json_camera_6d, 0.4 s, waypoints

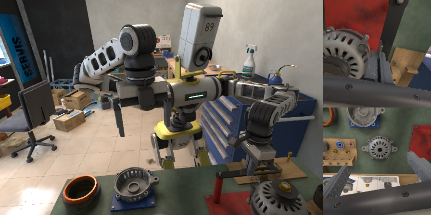R -42 48 455, 3 91 42, 94 -17 29, 110. L 286 207 574, 3 91 42, -10 -42 90, 2. Base. Camera 594, -3 -91 -42
{"right": {"position": [-0.042, 0.048, 0.455], "rotation": [-0.339, -0.389, 0.857, 0.940, -0.171, 0.294], "gripper": 0.110}, "left": {"position": [0.286, 0.207, 0.574], "rotation": [-0.995, 0.068, -0.077, -0.098, -0.418, 0.903], "gripper": 0.002}, "base": [0.000, 0.000, 0.000]}

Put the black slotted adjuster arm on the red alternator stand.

{"right": {"position": [-0.043, 0.048, 0.455], "rotation": [-0.339, -0.389, 0.857, 0.940, -0.171, 0.294], "gripper": 0.110}, "left": {"position": [0.286, 0.208, 0.574], "rotation": [-0.995, 0.069, -0.077, -0.099, -0.419, 0.903], "gripper": 0.017}, "base": [0.000, 0.000, 0.000]}
